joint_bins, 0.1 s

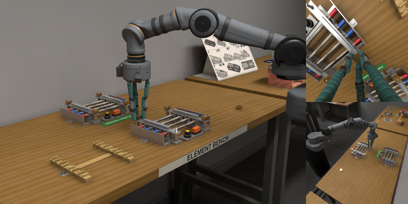R joints -41 11 65 43 -25 87 3, 617 355 57, -1 0 -100, -3 100 0, 26. Torso joints 741. Base. Camera -287 1232 487, 66 -70 -29, -73 -68 -1

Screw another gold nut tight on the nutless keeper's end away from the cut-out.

126 131 132 119 125 135 166 40 128 128 128 128
